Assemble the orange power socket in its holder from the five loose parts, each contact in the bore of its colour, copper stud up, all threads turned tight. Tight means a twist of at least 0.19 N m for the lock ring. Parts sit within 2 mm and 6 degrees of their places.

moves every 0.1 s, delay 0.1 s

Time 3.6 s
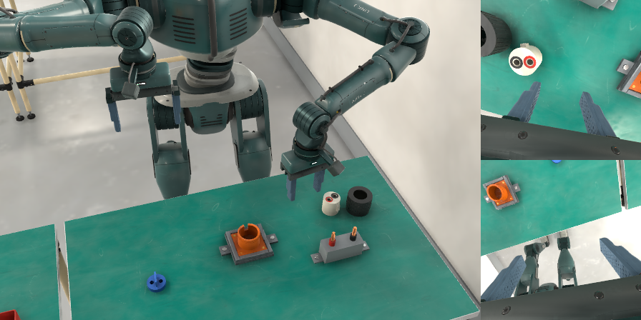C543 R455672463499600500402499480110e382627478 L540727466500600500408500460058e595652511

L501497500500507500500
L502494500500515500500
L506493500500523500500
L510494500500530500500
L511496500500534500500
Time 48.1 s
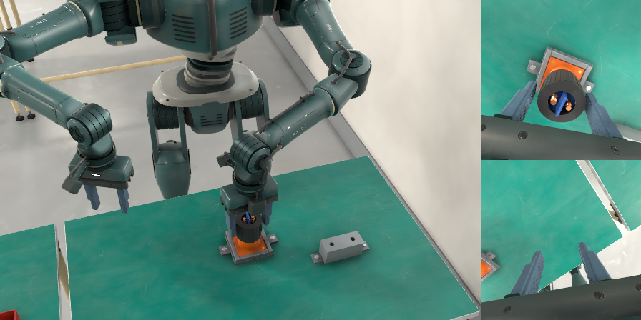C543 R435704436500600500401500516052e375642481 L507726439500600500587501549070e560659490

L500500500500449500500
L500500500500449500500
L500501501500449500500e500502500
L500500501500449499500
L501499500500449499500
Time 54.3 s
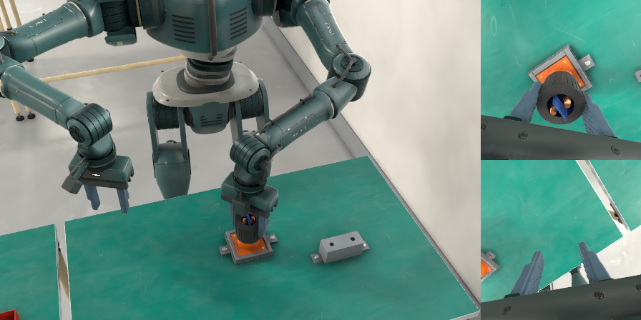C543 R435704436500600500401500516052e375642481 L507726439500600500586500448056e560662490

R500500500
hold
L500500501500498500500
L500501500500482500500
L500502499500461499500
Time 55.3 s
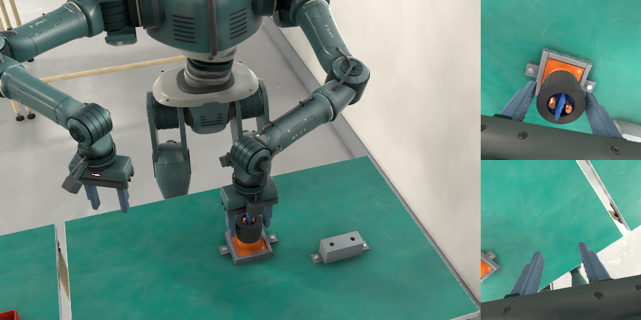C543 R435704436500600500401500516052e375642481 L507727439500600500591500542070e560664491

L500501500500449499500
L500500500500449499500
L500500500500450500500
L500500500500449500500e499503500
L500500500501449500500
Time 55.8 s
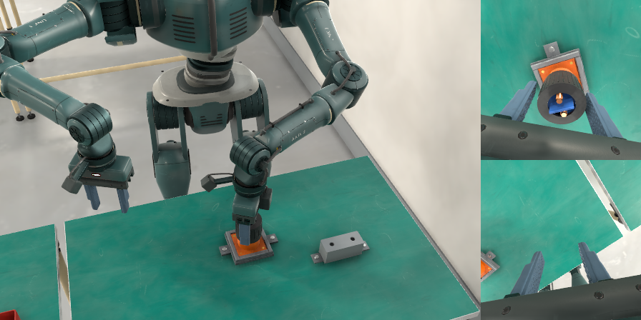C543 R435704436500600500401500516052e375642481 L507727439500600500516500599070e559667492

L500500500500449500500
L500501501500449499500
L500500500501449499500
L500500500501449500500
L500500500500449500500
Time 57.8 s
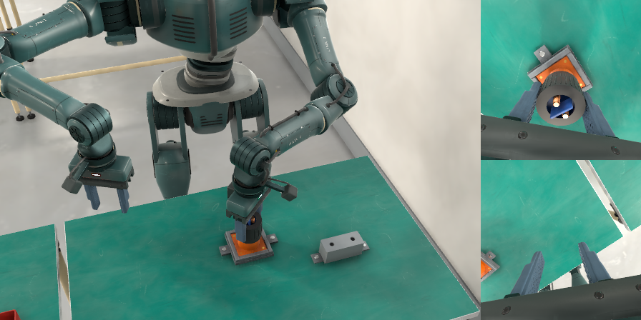C543 R435704436500600500401500516052e375642481 L507727439500600500448500414056e555678495

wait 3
L500500500500507500500
L500501500500525500500
L500501500500540501500
L500502500499545501500
L500502500499545501500
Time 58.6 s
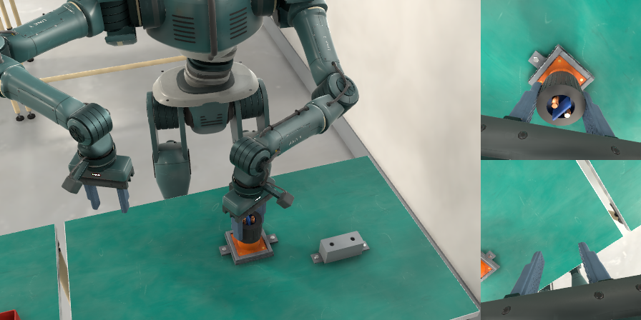C543 R435704436500600500401500516052e375642481 L507727439500600500422500437056e556677494

L500502500500546501500
L500502500500546501500
L500502500500545501500
L500502500500545501500
L500502500500545501500
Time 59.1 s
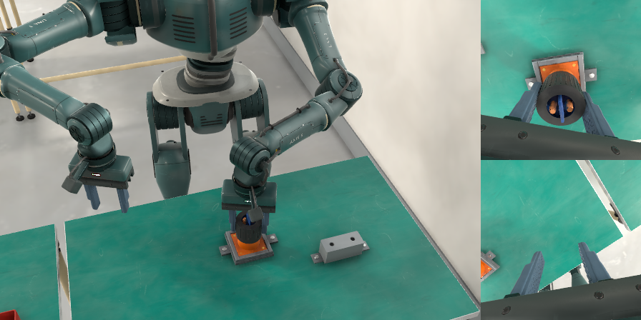C543 R435704436500600500401500516052e375642481 L507727439500600500402500520056e557674493

L500502500500546501500
L500502500500546501500
L500502500500546501500
L500502500500545501500
L500502500500545501500
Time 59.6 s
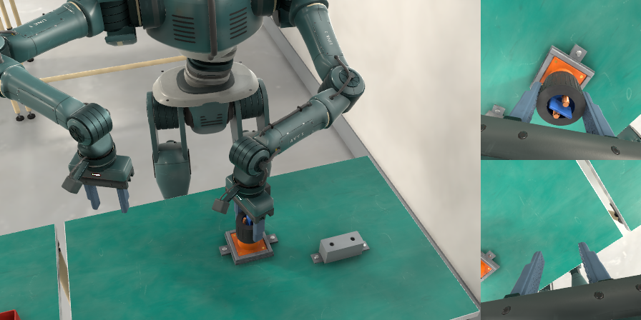C543 R435704436500600500401500516052e375642481 L507727439501600500460501592056e558671492

L500502500500546501500
L500502500501545501500
L500502499501546501500
L500502500500545501500
L500502500500545501500
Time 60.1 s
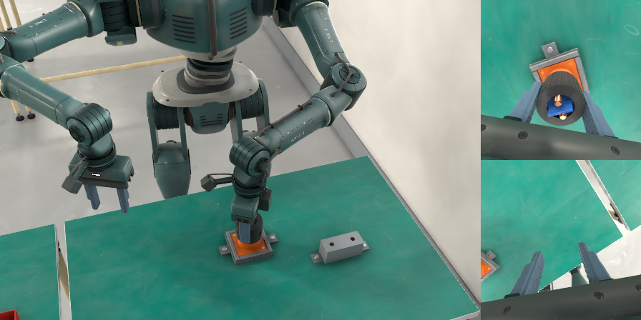C543 R435704436500600500401500516052e375642481 L507727439500600500537500593056e559669492

L500502500500546501500
L500502500500546501500
L500502500500546500500
L500502499500546500500
L500502499500545500500
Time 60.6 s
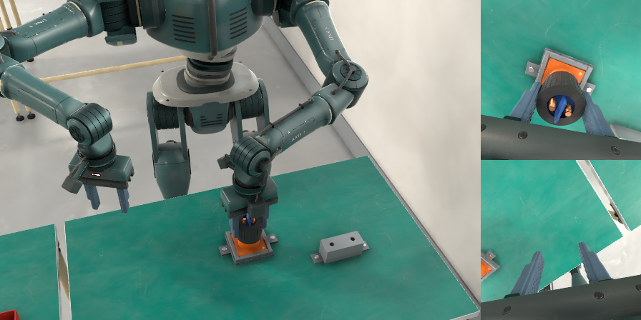C543 R435704436500600500401500516052e375642481 L507728439500600500595500531056e559667491

L500502499500545500500
L501502499500543500500
L501502499500528500500
L501502499500510499500
hold
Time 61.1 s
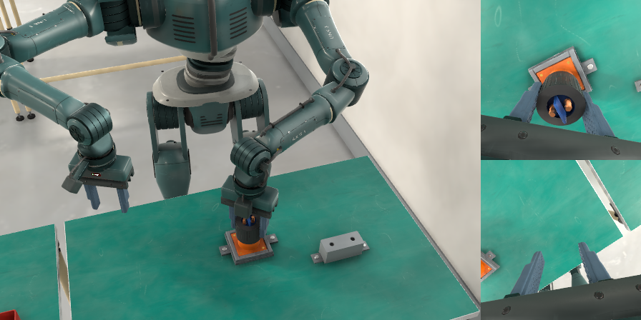C543 R435704436500600500401500516052e375642481 L507728439499600500590501457056e560666491

hold
L500500500500500500500
hold
hold
hold
L500500499500500500514
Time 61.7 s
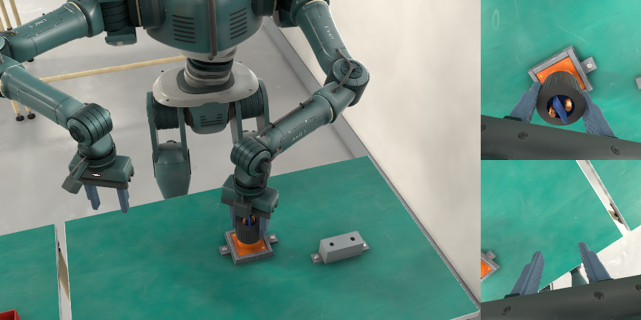C543 R435704436500600500401500516052e375642481 L507728439499600500589501455056e560666491

hold
hold
hold
L500500501500493499500
L500501500500472499500
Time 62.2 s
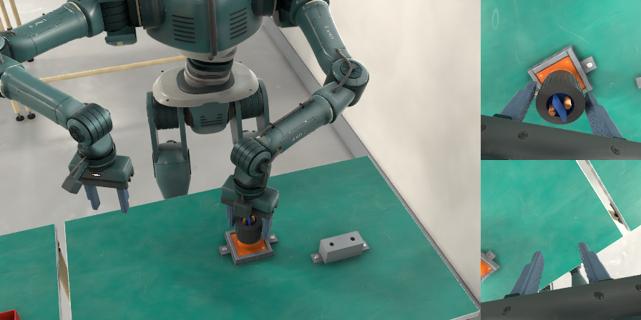C543 R435704436500600500401500516052e375642481 L507728439500600500591500459070e560666491

L500502500500454499500
L500501500500448500500
L500500500500447500500
L501500500501447500500
L500501500501446499500e499504502
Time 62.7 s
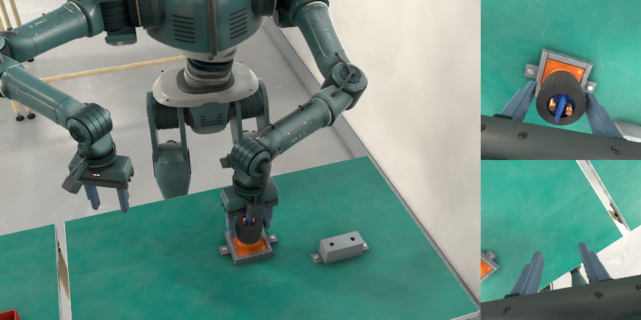C543 R435704436500600500401500516052e375642481 L507728439500600500591500542070e559669492

L500501501501447499500
L500500500500446499500
L500500500500447500500
L500500501500447500500
L500500500500446499500
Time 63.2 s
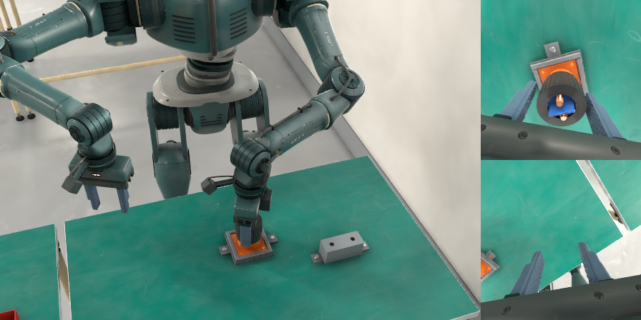C543 R435704436500600500401500516052e375642481 L507728439500600500511500599070e558672493

L500500500501447499500e496505501
L500501500501447500500
L500500500500446500500
L500500501500446499500
L499500500501447499500
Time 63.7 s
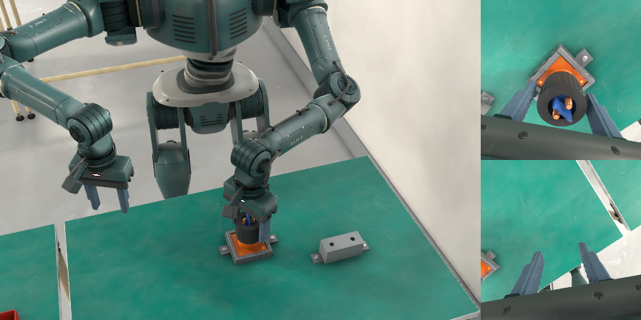C543 R435704436500600500401500516052e375642481 L508728439500600500420500560070e557676494

L499501500501447500500
L500501500500447500500e497507503
L500500501500447499500
L500499500500447499500
L499500500501447500500
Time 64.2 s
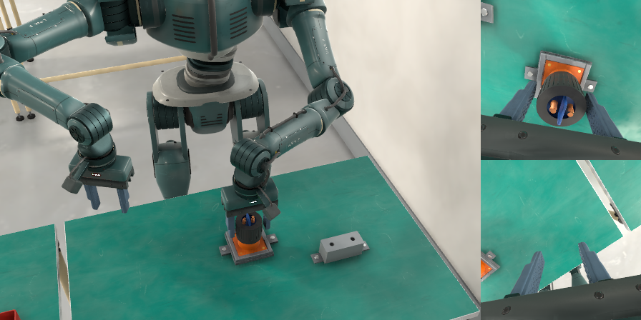C543 R435704436500600500401500516052e375642481 L507728439500600500411500454070e553682496

L500501500501447500500
L500501500500446499500
L500500501500453499500
L500500501500474500500
L500500500500493500500
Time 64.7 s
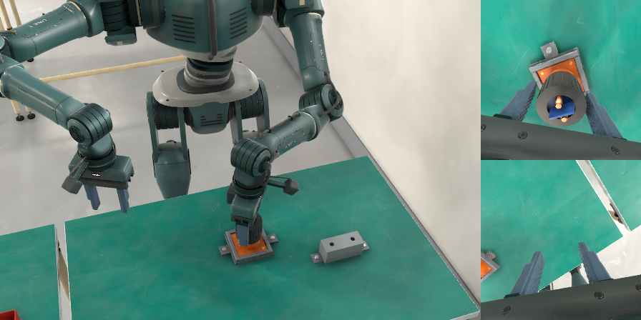C543 R435704436500600500401500516052e375642481 L507728439500600500474500403070e549687499

hold
L500500500500500500475
Le502497498
hold
hold
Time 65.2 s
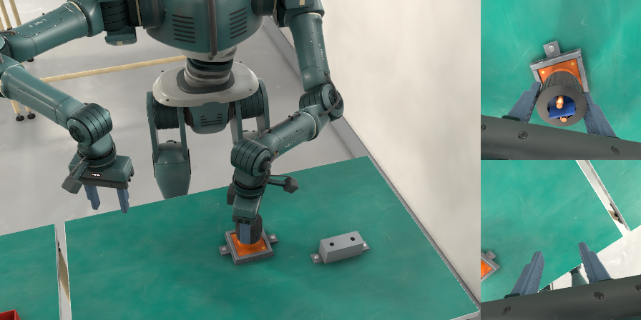C543 R435704436500600500401500516052e375642481 L507728439500600500476500403056e550686498

hold
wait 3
L500501500500506500500
L500501500500523500500
L500502499500539500500
L500502499500544500500
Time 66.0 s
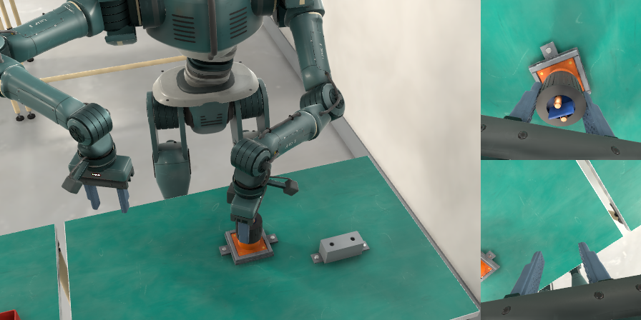C543 R435704436500600500401500516052e375642481 L507728439500600500454500411056e551685498

L500502500499545501500
L500502499499545501500
L500502499500546501500
L500502499499546501500
L500502499499545501500
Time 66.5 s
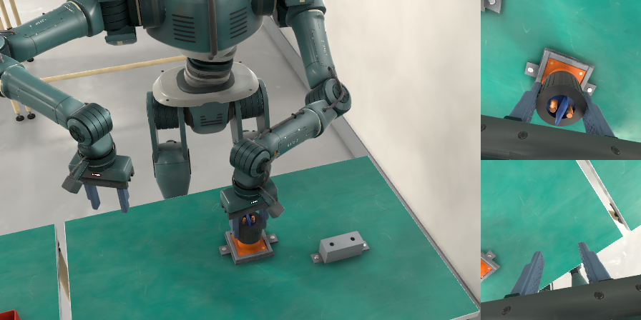C543 R435704436500600500401500516052e375642481 L507728439500600501405501469056e553682496

L500502499500545501500
L500502499500546501500
L499502499500545502500
L499502499500545502500
L499501500499545502500
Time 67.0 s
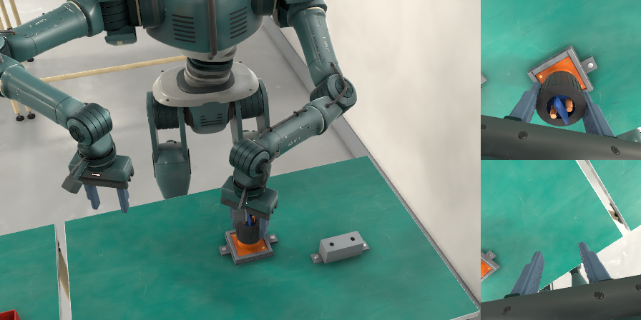C543 R435704436500600500401500516052e375642481 L508728439501600500420501560056e555677495

L499502500499545502500
L499502500500546501500
L499501500501545501500
L499501500501545502500
L499502500500545502500
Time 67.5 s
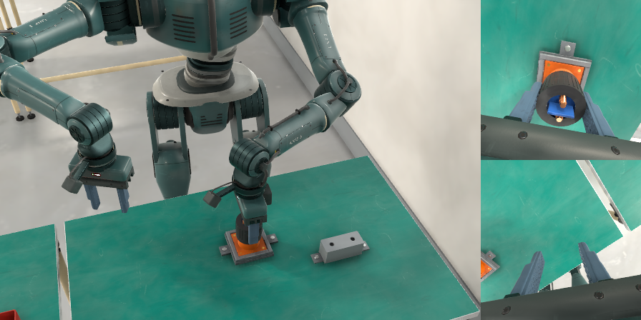C543 R435704436500600500401500516052e375642481 L508728439501600500486500599056e557675494

L499502500500545501500
L499502500500546501500
L499501500501546501500
L500501500501545501500
L500502500500545501500
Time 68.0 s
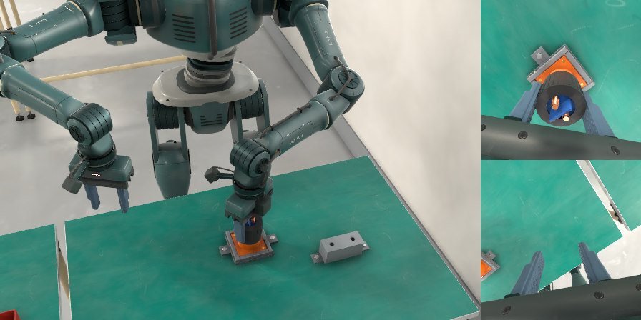C543 R435704436500600500401500516052e375642481 L507729439500600500567500574056e558672493

L500502500500545500500
L500502500500545500500
L500501500500540500500
L500502500500533500500
L500502500501525500500
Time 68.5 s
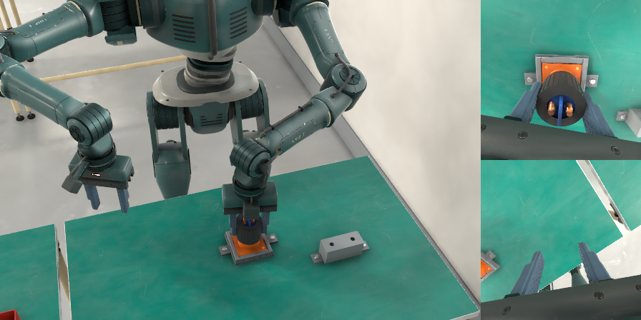C543 R435704436500600500401500516052e375642481 L507729439499600499600500495056e559669492

L501501500501519499500
L501501500500514499500
L501502500500509500500
L501502500500505499500
hold
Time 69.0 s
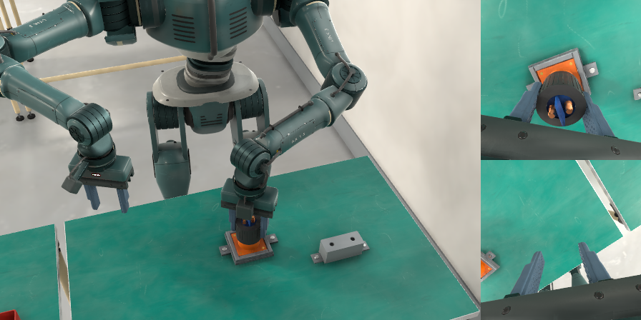C543 R435704436500600500401500516052e375642481 L507729439499600500595501469056e559669492

hold
L500500500500500500500
hold
hold
hold
L500500500500500500520
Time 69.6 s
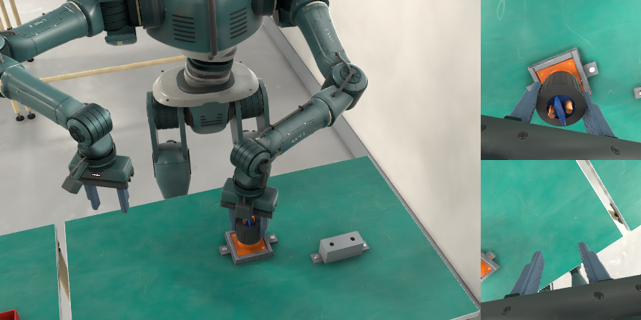C543 R435704436500600500401500516052e375642481 L507729439499600499595500467056e559669492

hold
hold
hold
hold
hold
L500491500501501500500
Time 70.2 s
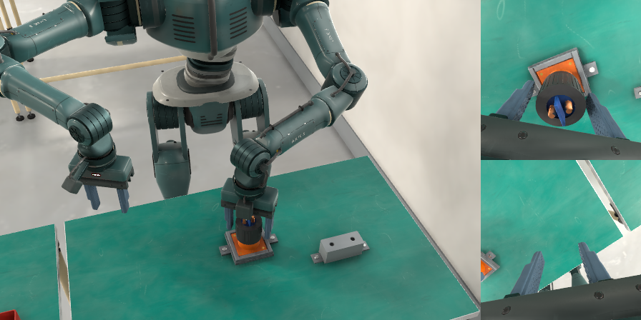C543 R435704436500600500401500516052e375642481 L507729439499600499595500467076e559669492

L501480500
L500468500
L501458501
L505453504500499499500
L511455509
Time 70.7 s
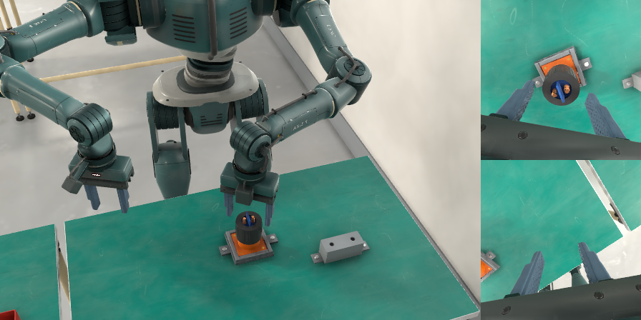C543 R435704436500600500401500516052e375642481 L508713439500600500594500467076e562661491

L521466517500498500500
L530479525
L535493529501499500500
L533504528501499500500
L524512520501499500500e526505518
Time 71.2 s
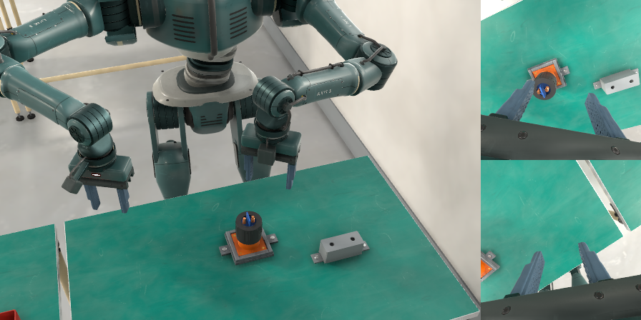C543 R435704436500600500401500516052e375642481 L520700449500600499595500469076e576658496

L513515510
L505510504
hold
hold
hold
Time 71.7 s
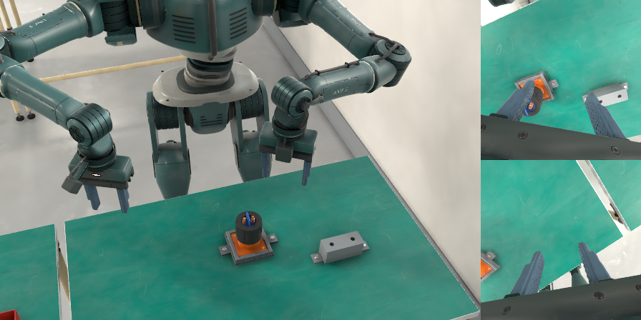C543 R435704436500600500401500516052e375642481 L527704455500600500595500470076e584660502

hold
hold
hold
hold
hold
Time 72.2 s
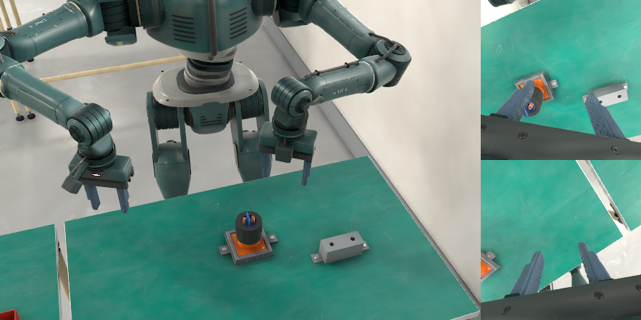C543 R435704436500600500401500516052e375642481 L527704455500600500595500470076e584660502

hold
hold
hold
hold
hold
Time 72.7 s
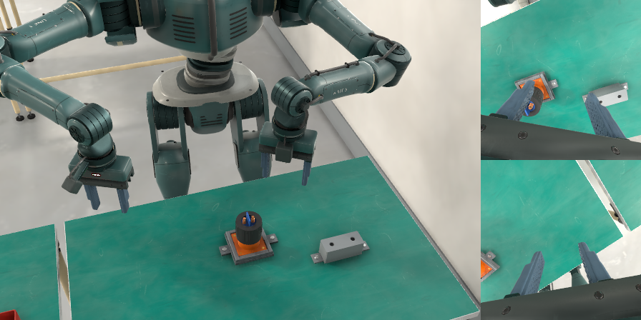C543 R435704436500600500401500516052e375642481 L527704455500600500595500470076e584660502

done
